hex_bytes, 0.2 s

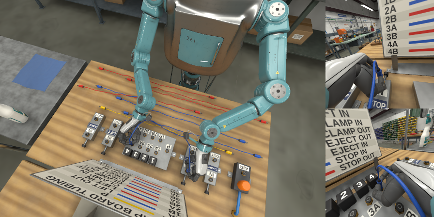R -153 752 151, 13 65 -75, -98 -1 -18, 2, tips 20 35 106, 19 58 108, 6 46 62. L 108 743 30, -48 84 -26, -25 15 96, 2, tips 16 -35 107, 18 -57 108, 6 -46 62. Base. Camera 806, 0 91 42, 100 0 0

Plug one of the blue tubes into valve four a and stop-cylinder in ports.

800800800800800800FFF8008008008008008008008008007F08078297FF8137FDFF8800800800800800800800800800800800800
